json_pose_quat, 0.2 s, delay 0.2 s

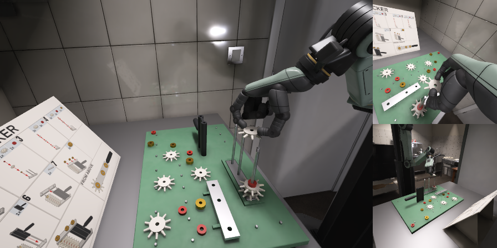R 482 114 204, 23 18 -96, 62 -79 0, 16, tips 23 31 129, 23 79 131, 8 54 76, -13 51 67. Base. Camera 631 481 422, 2 -89 -46, -100 0 -4
{"arm": {"position": [0.482, 0.114, 0.204], "rotation": [0.047, -0.934, -0.324, -0.140], "gripper": 0.016, "thumb": [0.023, 0.031, 0.129], "index": [0.023, 0.079, 0.131], "middle": [0.008, 0.054, 0.076], "ring": [-0.013, 0.051, 0.067]}, "base": [0.000, 0.000, 0.000]}

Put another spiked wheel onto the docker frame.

{"arm": {"position": [0.476, 0.134, 0.196], "rotation": [0.051, -0.932, -0.324, -0.152], "gripper": 0.001, "thumb": [0.023, 0.036, 0.127], "index": [0.024, 0.073, 0.128]}}
